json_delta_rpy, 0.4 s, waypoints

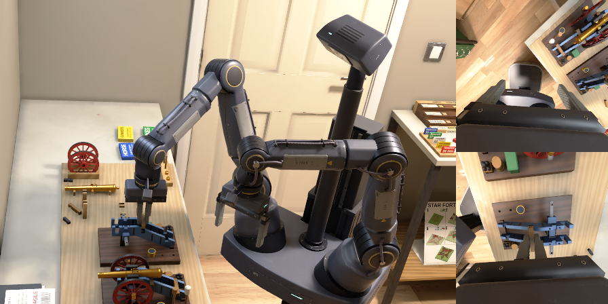R 351 -375 113, 0 -1 -100, 70 -71 0, 9. L 371 -65 251, 0 0 -100, 0 -100 0, 110. Base. Camera 1512 482 1208, -76 -41 -50, -54 83 14

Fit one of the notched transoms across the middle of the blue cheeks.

{"right": {"position": {"x": 0.0, "y": 0.0, "z": -8.0}, "rotation": {"roll": 0.4, "pitch": -0.2, "yaw": -0.1}, "grip": 0.00}, "left": {"position": {"x": 0.5, "y": -0.2, "z": 0.1}, "rotation": {"roll": -0.1, "pitch": -0.1, "yaw": 0.0}}, "base": {"forward": 0.0, "left": -0.1, "turn_left": 0.0}}
